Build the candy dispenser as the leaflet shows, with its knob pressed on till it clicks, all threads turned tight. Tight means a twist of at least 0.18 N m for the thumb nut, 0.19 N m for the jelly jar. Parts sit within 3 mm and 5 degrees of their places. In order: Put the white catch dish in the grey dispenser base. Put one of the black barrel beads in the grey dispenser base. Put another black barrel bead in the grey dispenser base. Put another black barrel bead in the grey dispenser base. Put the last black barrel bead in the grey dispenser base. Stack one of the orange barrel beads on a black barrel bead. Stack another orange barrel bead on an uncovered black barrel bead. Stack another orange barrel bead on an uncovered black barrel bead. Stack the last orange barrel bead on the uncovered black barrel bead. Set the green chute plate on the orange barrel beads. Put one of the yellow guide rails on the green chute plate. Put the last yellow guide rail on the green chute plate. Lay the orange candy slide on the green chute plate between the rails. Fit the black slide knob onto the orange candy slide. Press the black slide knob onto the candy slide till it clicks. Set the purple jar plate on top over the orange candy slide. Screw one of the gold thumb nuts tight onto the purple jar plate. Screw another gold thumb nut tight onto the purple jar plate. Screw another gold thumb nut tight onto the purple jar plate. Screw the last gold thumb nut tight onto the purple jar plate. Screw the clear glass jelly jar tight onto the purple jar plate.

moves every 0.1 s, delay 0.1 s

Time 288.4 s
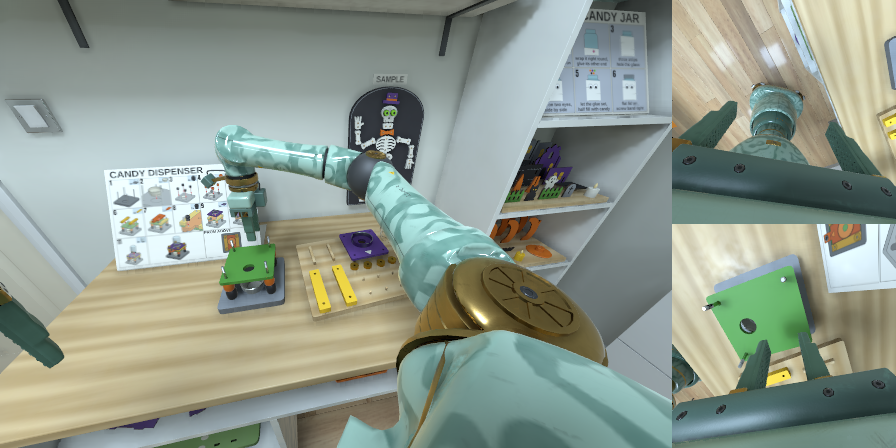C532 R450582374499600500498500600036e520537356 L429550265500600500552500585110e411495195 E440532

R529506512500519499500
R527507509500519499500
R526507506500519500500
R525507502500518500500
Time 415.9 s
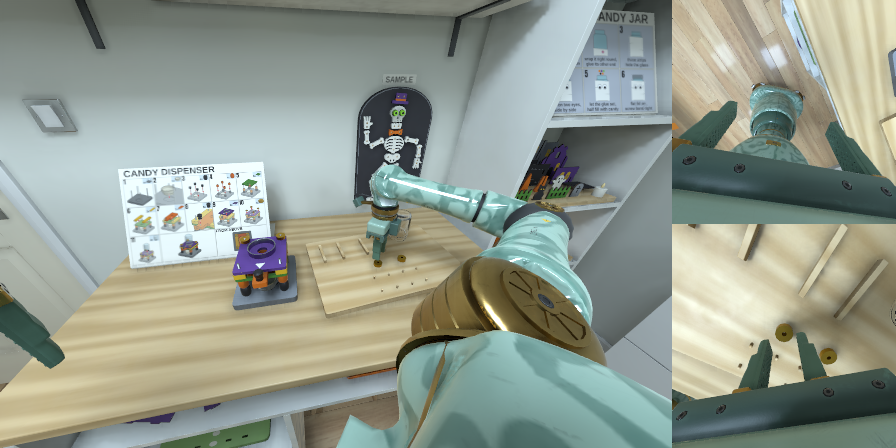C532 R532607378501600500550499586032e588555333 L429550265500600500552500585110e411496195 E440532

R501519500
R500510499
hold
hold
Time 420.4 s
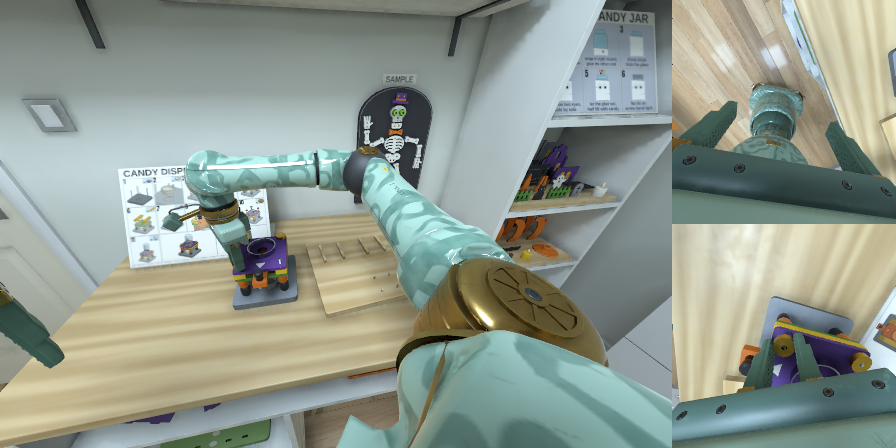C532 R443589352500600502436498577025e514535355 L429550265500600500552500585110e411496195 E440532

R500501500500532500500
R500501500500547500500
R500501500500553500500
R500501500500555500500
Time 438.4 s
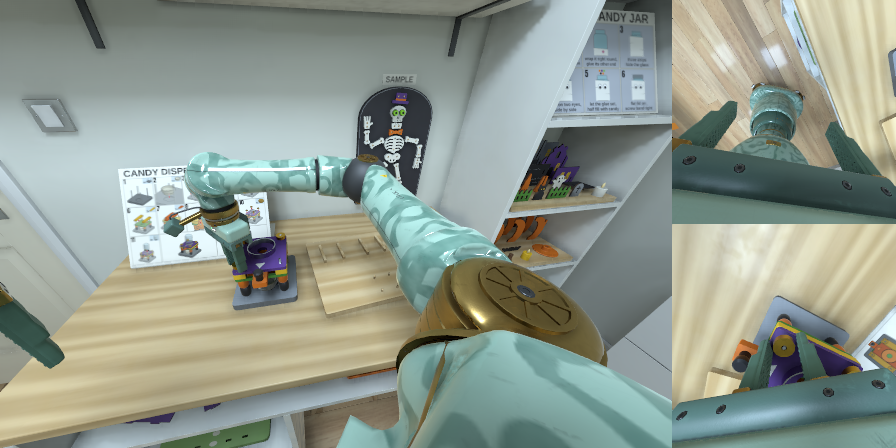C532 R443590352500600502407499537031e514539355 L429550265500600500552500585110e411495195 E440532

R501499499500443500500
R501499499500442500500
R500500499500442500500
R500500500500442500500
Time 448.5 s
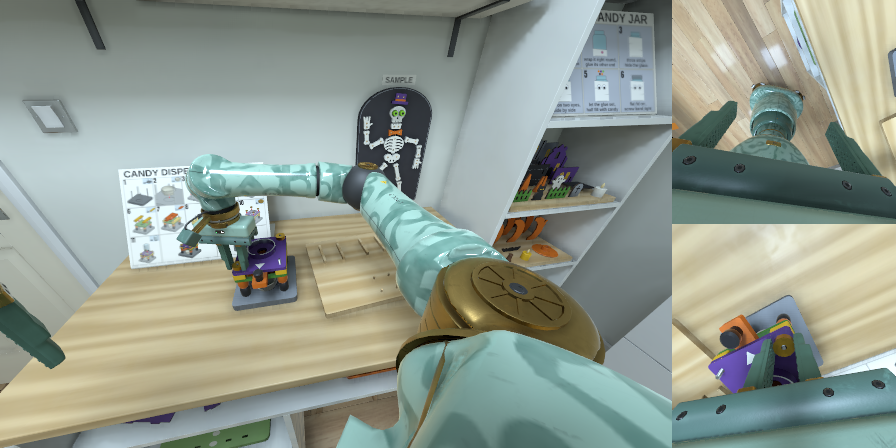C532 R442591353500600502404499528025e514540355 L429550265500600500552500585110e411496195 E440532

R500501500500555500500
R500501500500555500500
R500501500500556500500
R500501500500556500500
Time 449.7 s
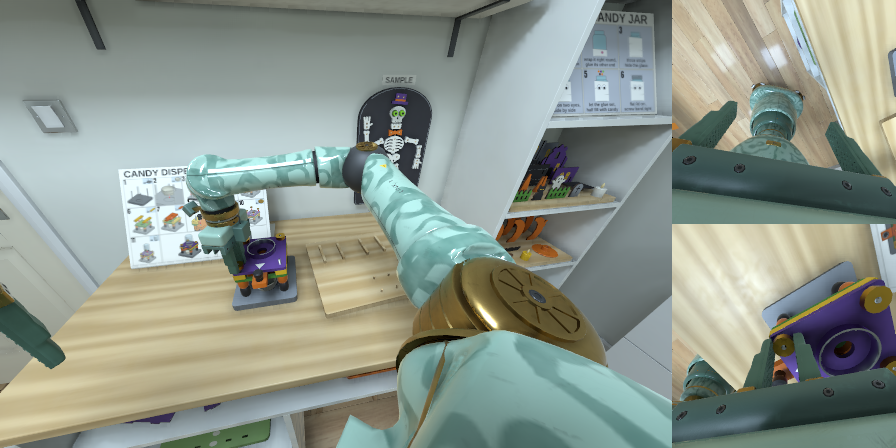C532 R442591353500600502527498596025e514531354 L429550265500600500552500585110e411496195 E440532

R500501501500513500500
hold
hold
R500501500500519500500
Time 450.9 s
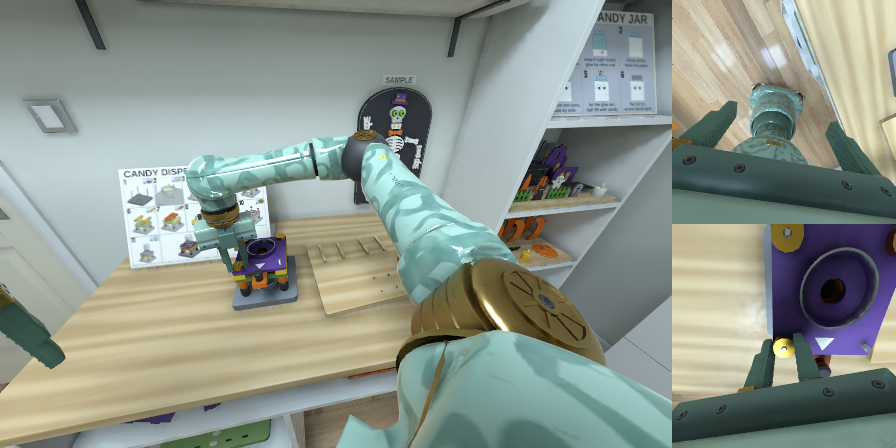C532 R442591353500600502591499542024e514527353 L429550265500600500552500585110e411496195 E440532

R500500500500501500500
R501500500500501500510
R501500500500501500508
hold
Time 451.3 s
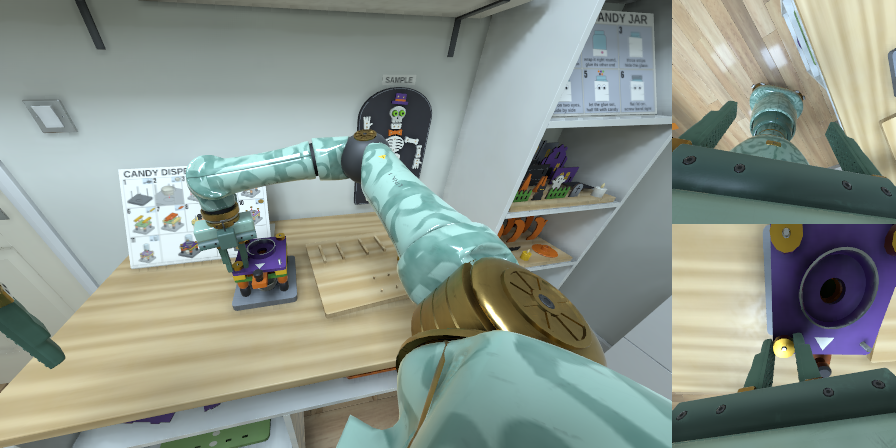C532 R443591353500600501591499541034e514527353 L429550265500600500552500585110e411496195 E440532

R500499500500500500500
R500497500
R500484499
R503470500500498500500
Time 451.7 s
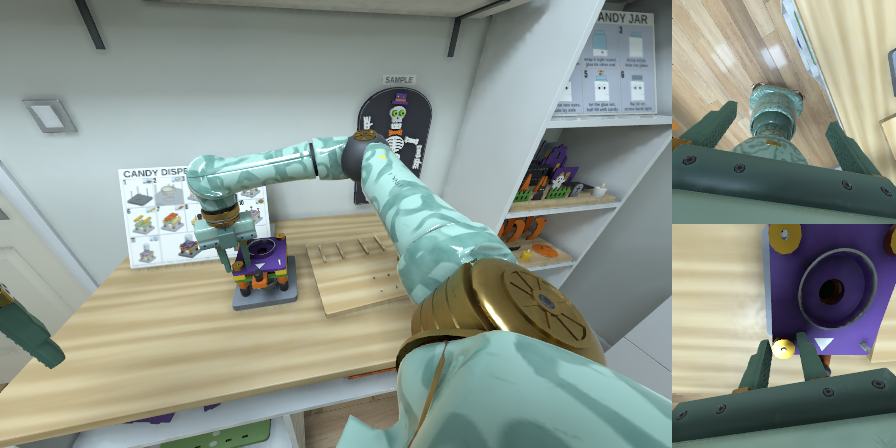C532 R443590353500600501591499541032e514526353 L429550265500600500552500585110e411496195 E440532

R512466503500493500500
R523472506500487500500
R530487509500483500500
R533500510500481500500
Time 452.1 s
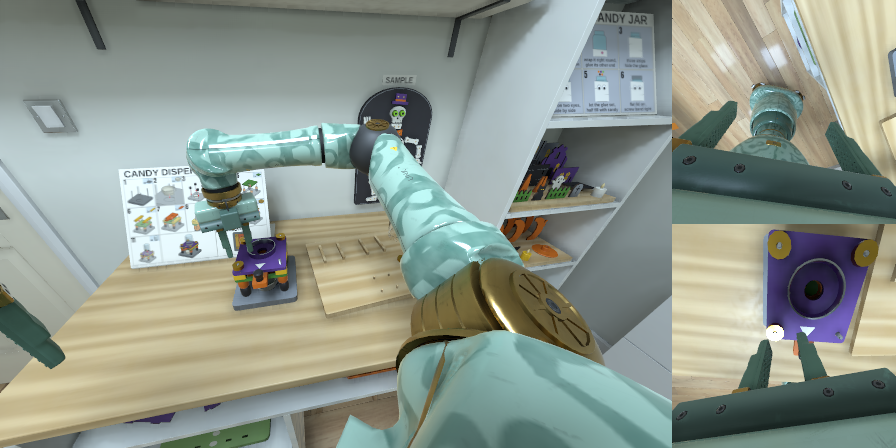C532 R449578354500600501586499552032e522523354 L429550265500600500552500585110e411496195 E440532

R535508510500480500500
R535509510499480500500
R534508510499480500500
R534508510500480500500
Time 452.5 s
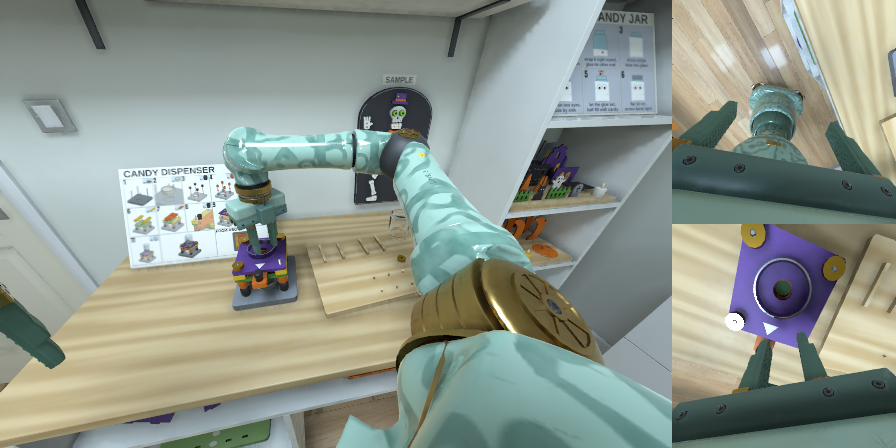C532 R463581359499600501567500574032e537529356 L429550265500600500552500585110e411496195 E440532

R534508510500481500500
R534508510500481499500
R534508509500481499500
R534508509500480500500
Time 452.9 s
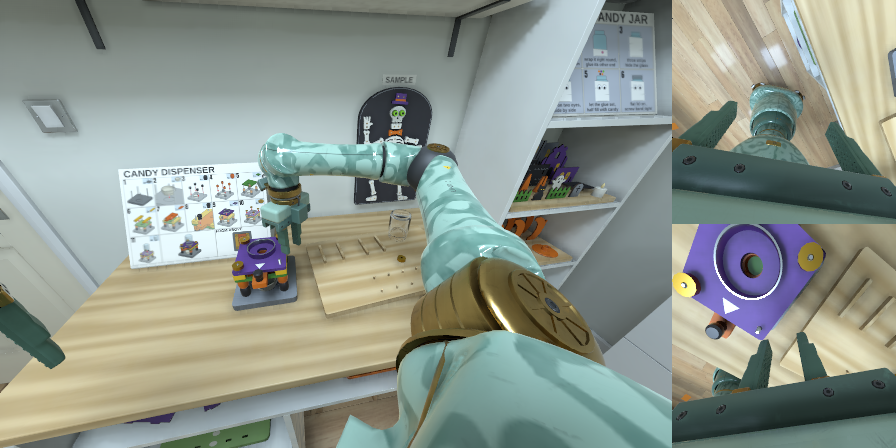C532 R479585363500600501541500591032e550536355 L429550265500600500552500585110e411496195 E440532

R534508510500480500500
R534508511500480500500
R533508510500481500500
R534508510500481500500
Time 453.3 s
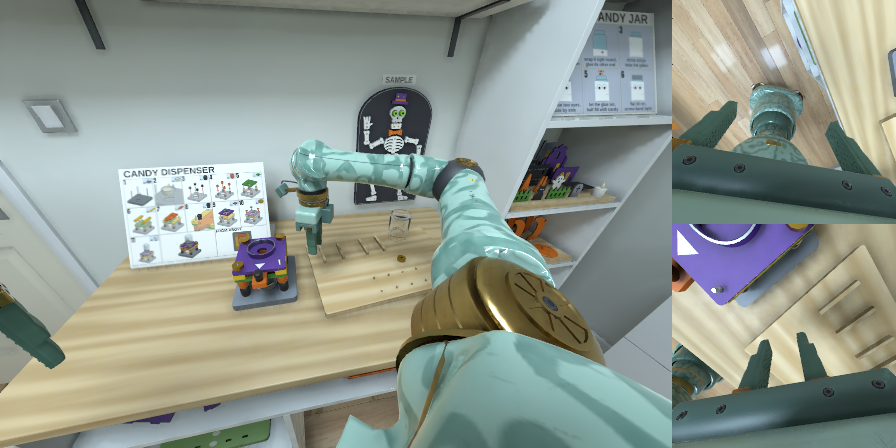C532 R491588367499600500517500599032e563541351 L429550265500600500552500585110e411496195 E440532

R534508509500480500500
R534508510500480500500
R534508510501480499500e523514485
R534508510501481499500e522516485
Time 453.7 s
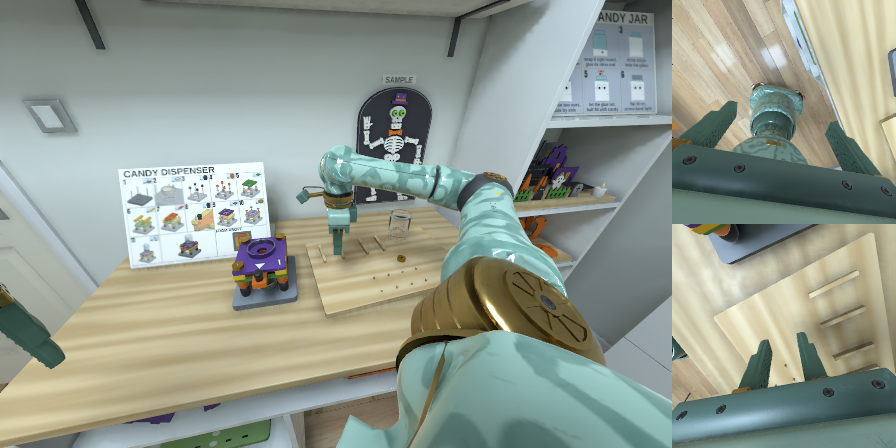C532 R505592371499600500488500599032e574547345 L429550265500600500552500585110e411496195 E440532

R533508510500481500500e520517485
R534508510500480500500
R535508510500480500500
R534508510501480500500
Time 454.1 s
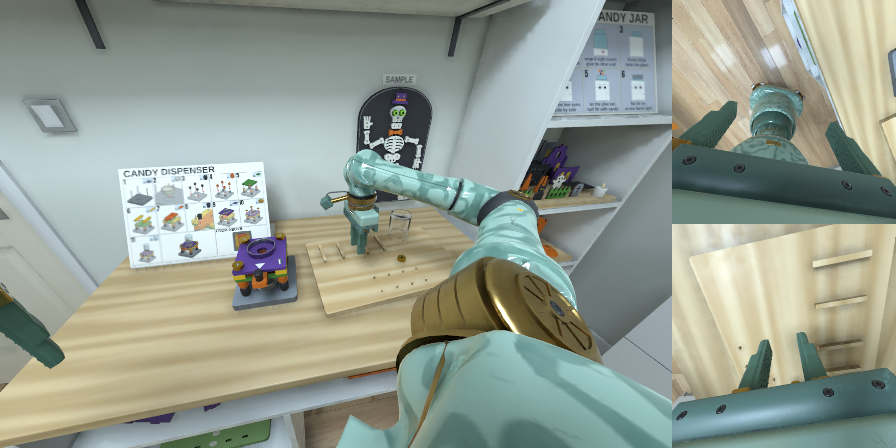C532 R519596374499600500461500592032e582553338 L429550265500600500552500585110e411496195 E440532

R533508510501480500500
R534508510501480499500
R534507511500481499500e510516486
R534507511500481500500e508519486
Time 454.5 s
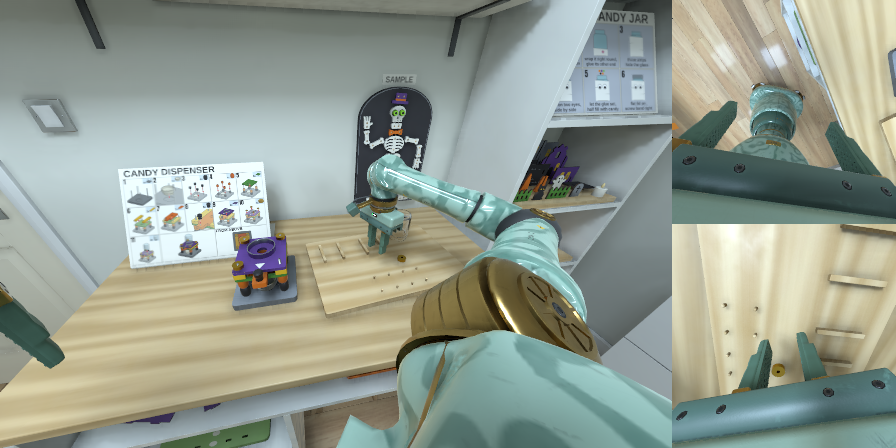C532 R534599378500600500436500577032e588559332 L429550265500600500552500585110e411496195 E440532

R533508510501480500500
R533508509501481499500
R528506508501484499500
R522505507500487500500
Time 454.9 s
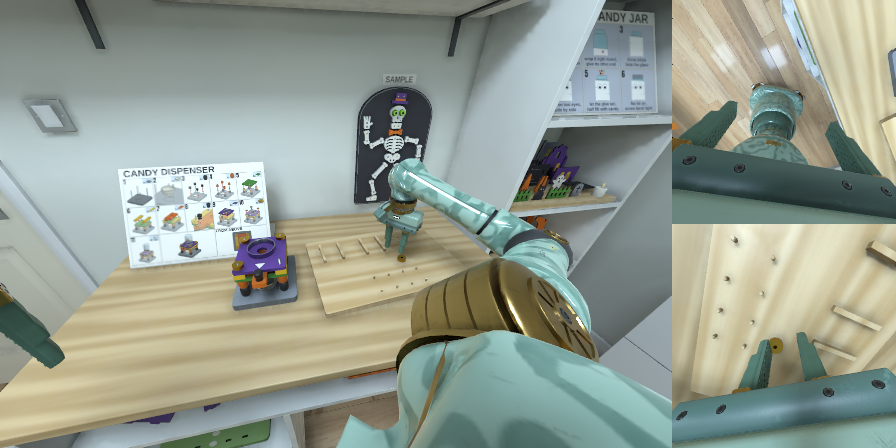C532 R548603383500600500417500555032e590565327 L429550265500600500552500585110e411496195 E440532

R512503504500493500500
hold
hold
R500499499
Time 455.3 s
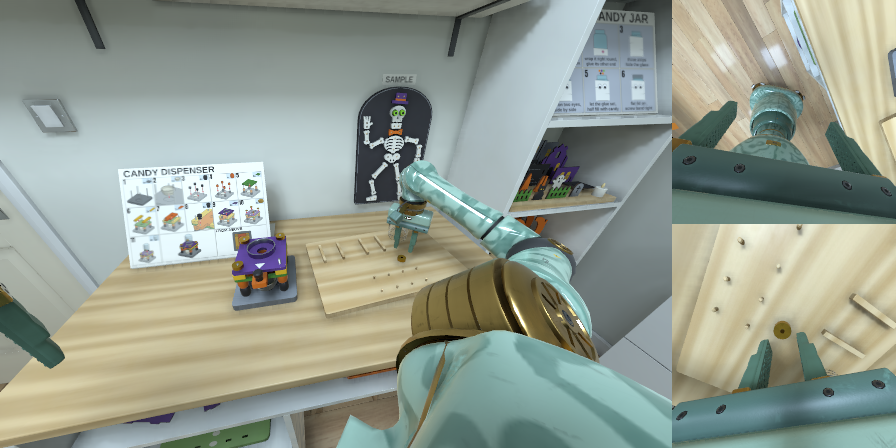C532 R552604384500600500413500550032e590567326 L429550265500600500552500585110e411496195 E440532

R500501499
R501511498501499500500e498512496
R501522498e497519493
R501524498e497518493
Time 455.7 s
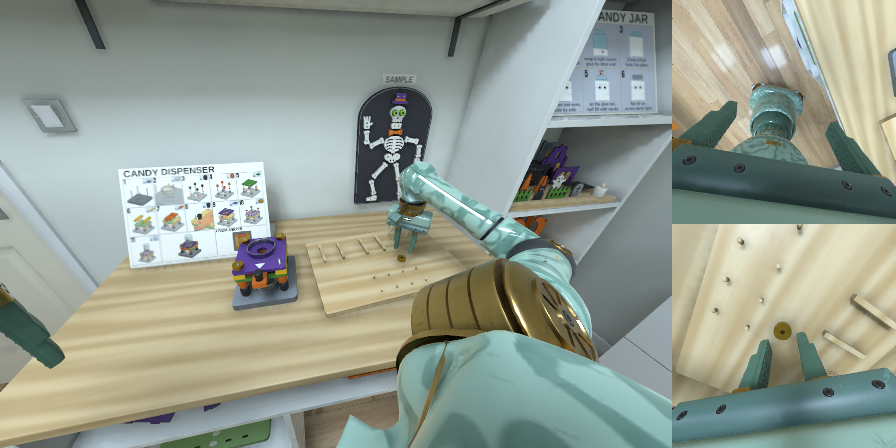C532 R552607383500600501413500549032e590571324 L429550265500600500552500585110e411496195 E440532

R501519499e497514495
R500510499
R500503500
R500500500
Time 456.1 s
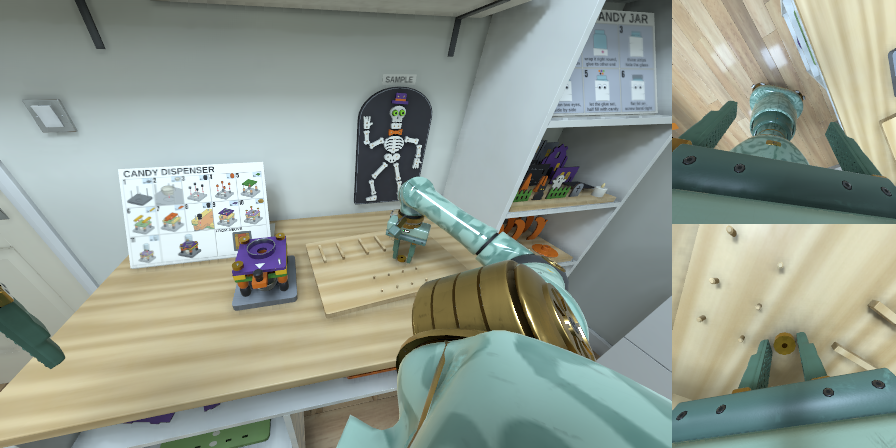C532 R552614383500600501413500549032e589574323 L429550265500600500552500585110e411496195 E440532

hold
hold
R501499499500500499484
hold
hold
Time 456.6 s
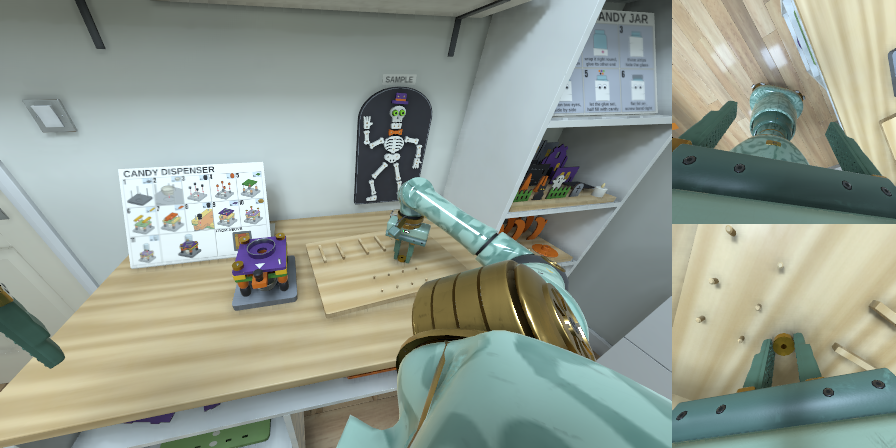C532 R552614383501600501413501549025e589574323 L429550265500600500552500585110e411496195 E440532

R500500500
R500497500
R498484499500499500500
R494472498500497500500
R480471495500491500500e499481512
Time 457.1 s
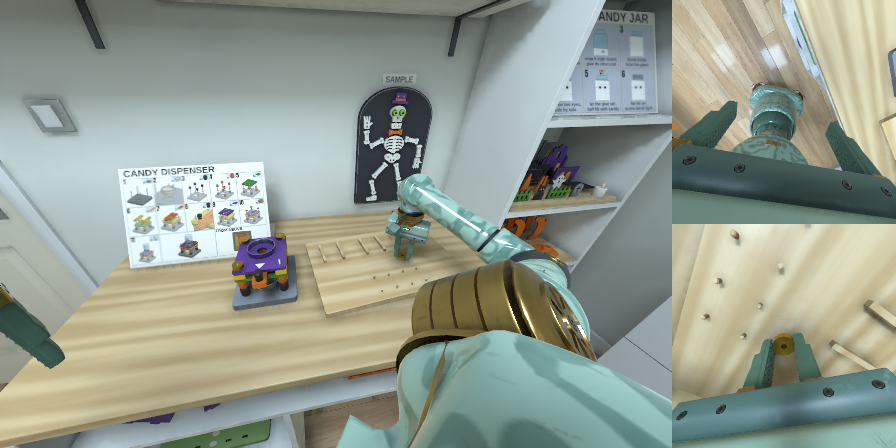C532 R551608383501600501412501548025e590570325 L429550265500600500552500585110e411496195 E440532

R466477491500485500500e493485516
R458483490499481500500e489486519
R457486489499481501500e486487520
R457487489500481501500
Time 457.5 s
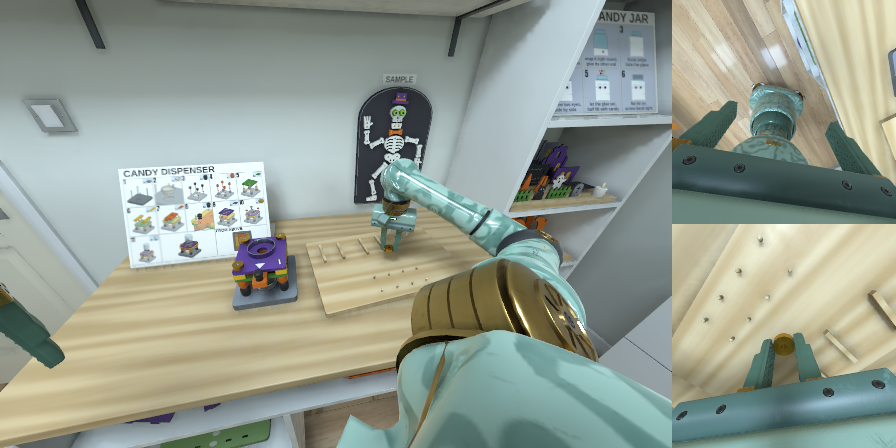C532 R533599379501600501402501522025e586563332 L429550265500600500552500585110e411496195 E440532

R457487489500481501500
R457488489499481501500
R457488489500481501500
R457487489500480500500
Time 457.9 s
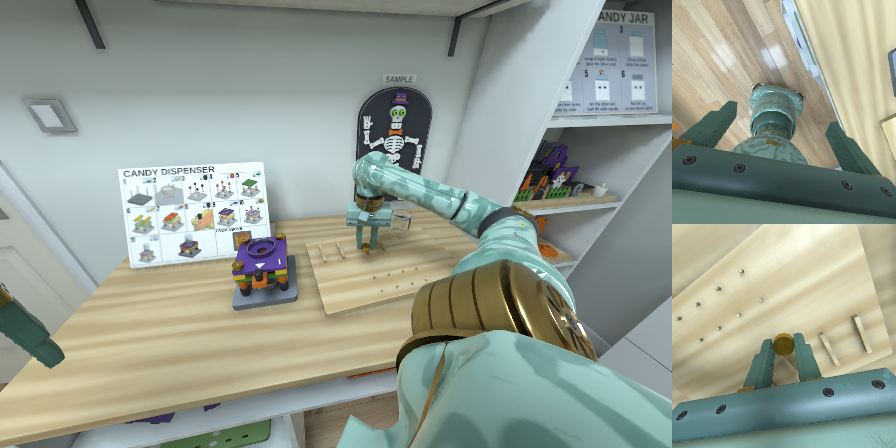C532 R517595375501600501400501498025e579555341 L429550265500600500552500585110e411496195 E440532

R457487489500480500500
R456487489499481501500
R457488489500481501500
R457488490500481501500
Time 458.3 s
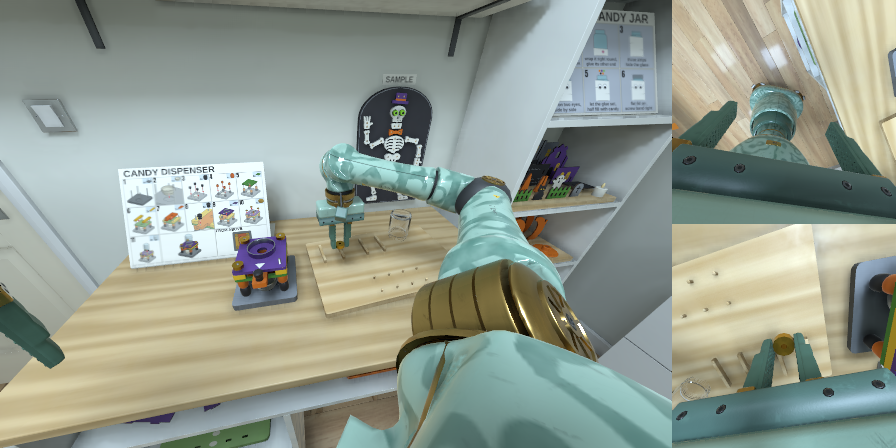C532 R499590371501600501405501470025e567543349 L429550265500600500552500585110e411496195 E440532

R456487489500480501500
R456487489499481501500
R457487490500481501500
R464489492500484501500
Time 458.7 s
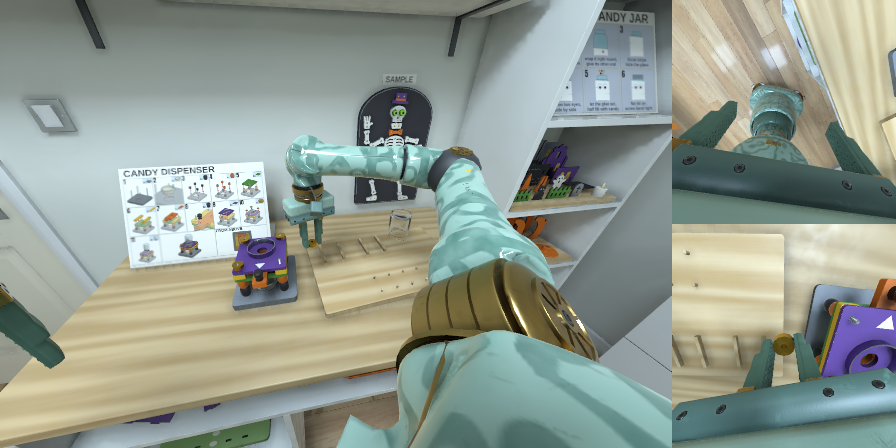C532 R481585367501600500417501445025e551532354 L429550265500600500552500585110e411496195 E440532

R473492493500488501500
R485495496500493501500
hold
hold
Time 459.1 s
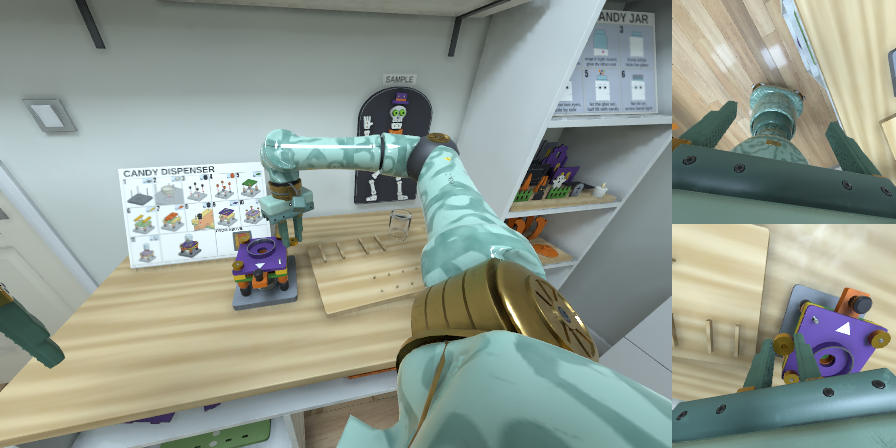C532 R473583365500600500424500435025e545529355 L429550265500600500552500585110e411496195 E440532

hold
hold
R495501492
R489503484
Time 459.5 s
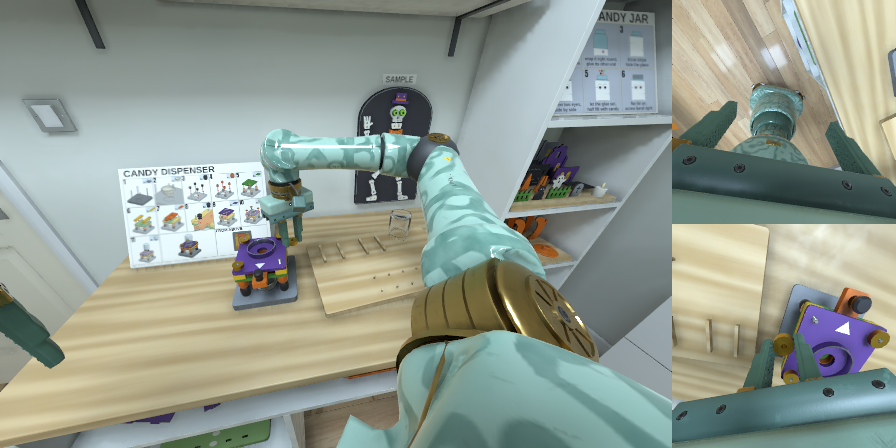C532 R473583364500600500424500436025e544529355 L429550265500600500552500585110e411496195 E440532

R485504479e487492500
R485504479
R490505485
R495507493
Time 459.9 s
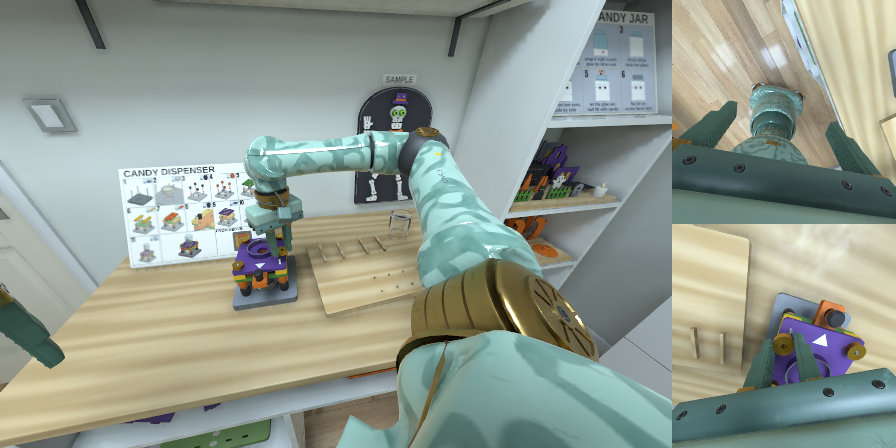C532 R467585357500600501424501435025e539526355 L429550265500600500552500585110e411496195 E440532

R499508498
R500508499
R501508500
R501508500
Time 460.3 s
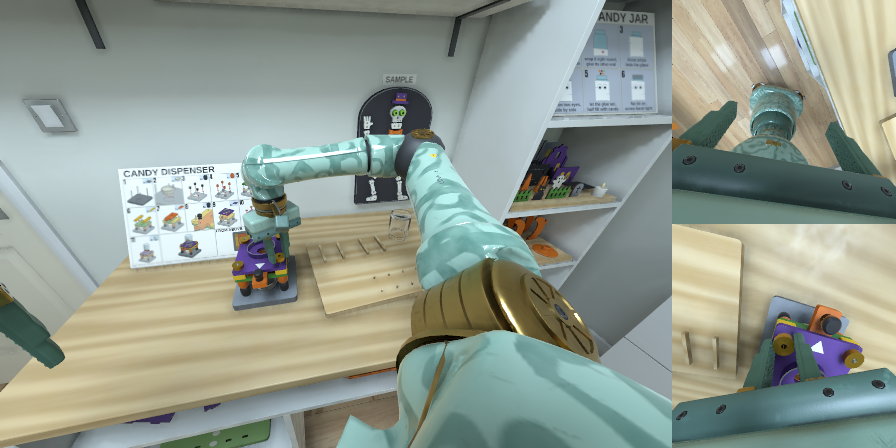C532 R466589356500600500424500435025e538528355 L429550265500600500552500585110e411496195 E440532

R501505500
R501502500501504500500
R501502500501523500500
R501502500500543500500
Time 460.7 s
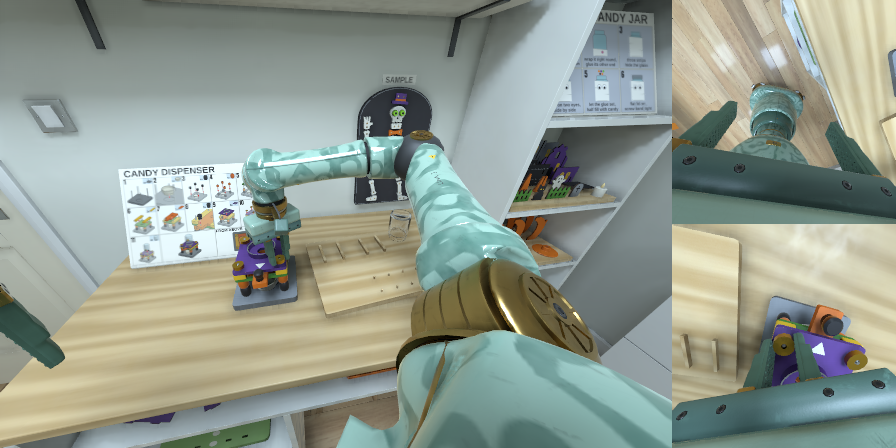C532 R466589357499600501416500445025e538528355 L429550265500600500552500585110e411496195 E440532

R501502500500554500500
R501502500500557500500e499500500
R501502500500557499500
R501502500499558500500e500501500
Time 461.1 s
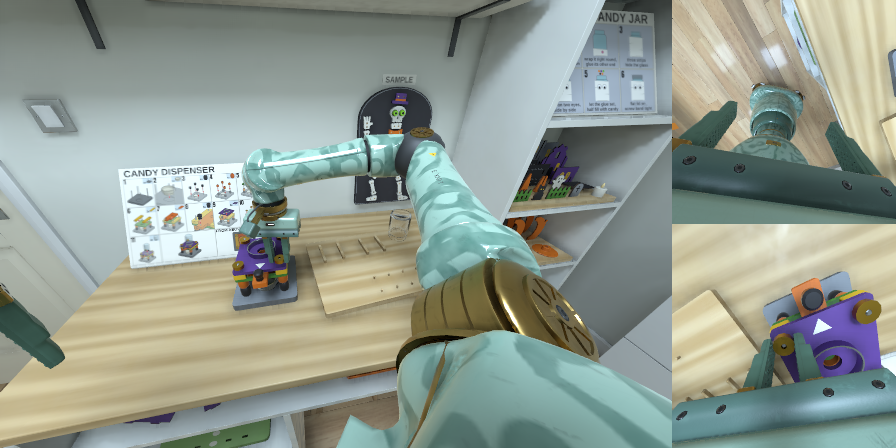C532 R466589356500600502402499520025e538526355 L429550265500600500552500585110e411496195 E440532

R501502500500558500500e500504501
R501502501500557499500
R501502501500557500500e500503501
R501502501500558500500
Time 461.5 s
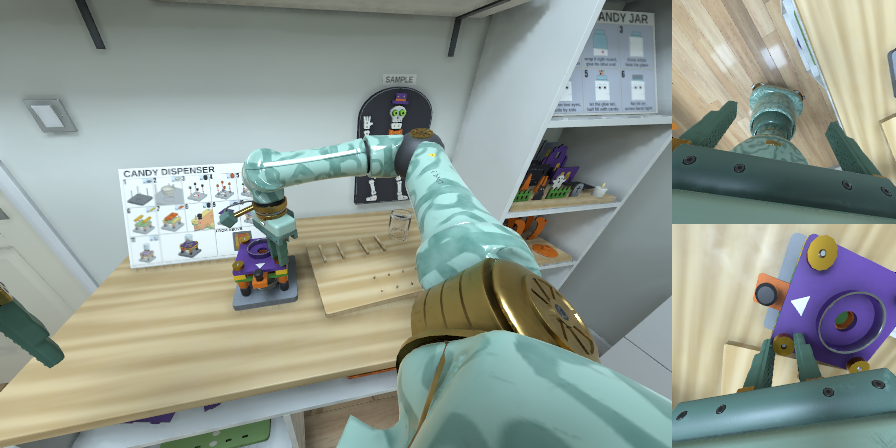C532 R466590357500600501447499585025e538527356 L429550265500600500552500585110e411496195 E440532

R502502501499558500500
R502502501499558500500e500501500
R502502500500557499500
R502502500500557499500e499501500
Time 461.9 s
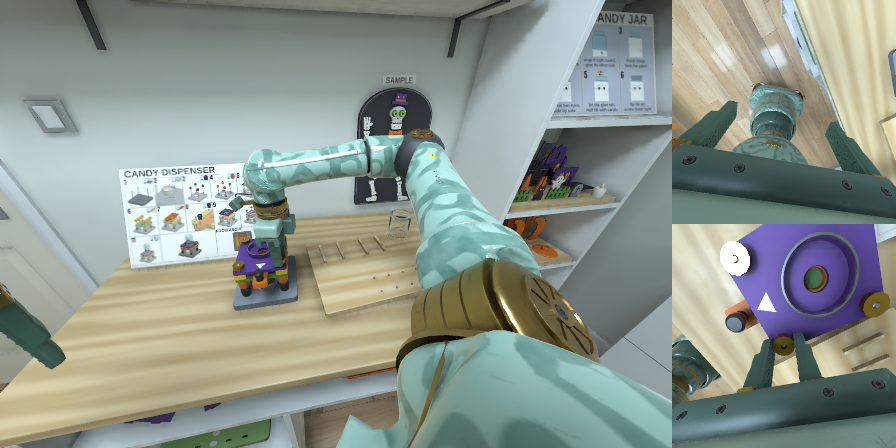C532 R467589357500600501525499597025e538527355 L429550265500600500552500585110e411496195 E440532

R502502500499557499500
R502502500500557500500e500504501
R502502500500558500500
R502502500500557500500e500503501
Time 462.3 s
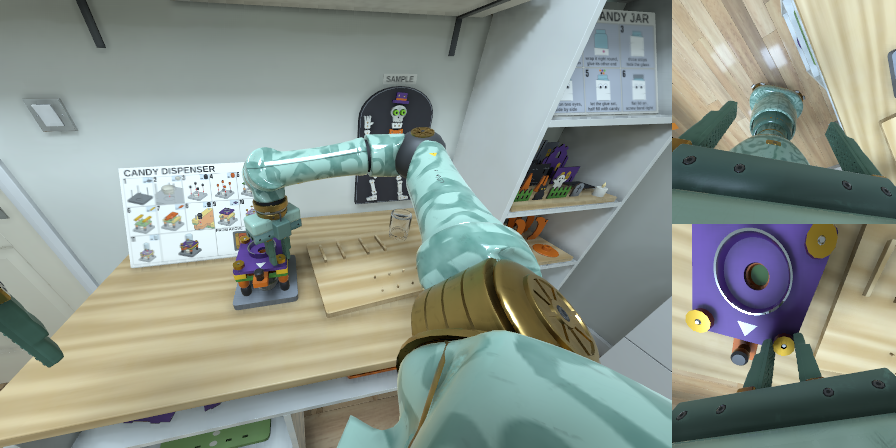C532 R466589356499600501587500549025e538527355 L429550265500600500552500585110e411496195 E440532

R502502500499557499500
R502502500499557500500
R502502500500557499500
R502502500500555499500
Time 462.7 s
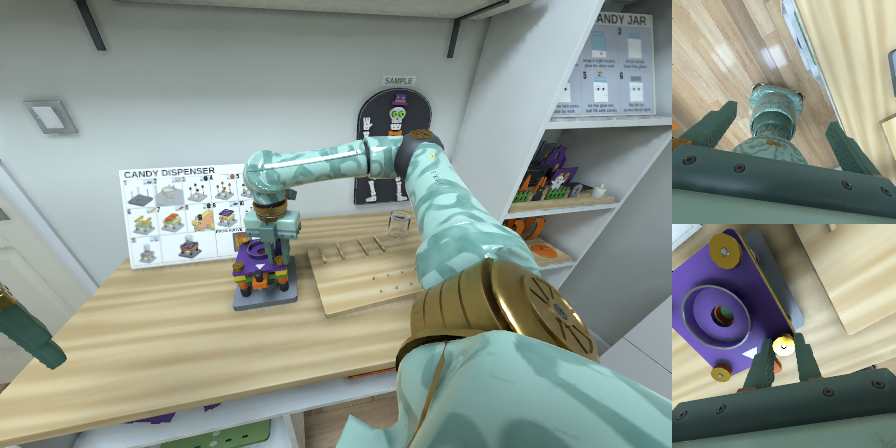C532 R466590357499600501596501471025e538527355 L429551266500600500552500585110e411496195 E440532

R502502500500544499500
R502502500500533499500
R502502500500525500500e499493498
R501502500499523499500e494473492
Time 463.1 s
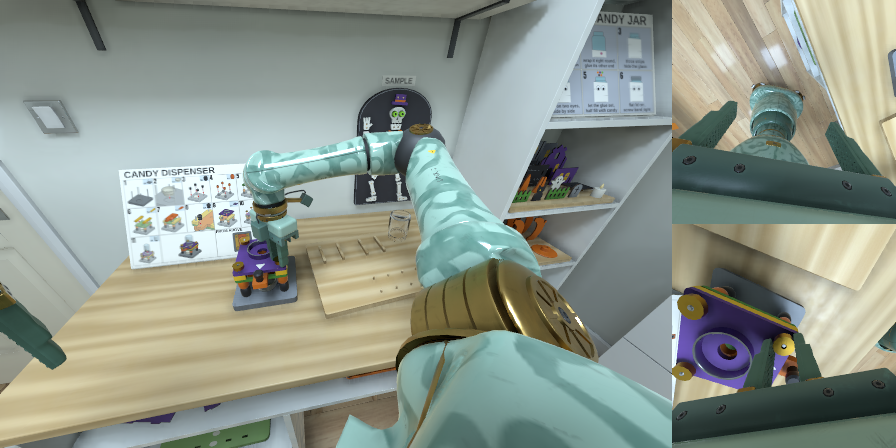C532 R466590357499600501569501428025e538524355 L429550266500600500552500585110e411496195 E440532

R501502501499519499500e491468490
hold
R501501502500504499500
hold
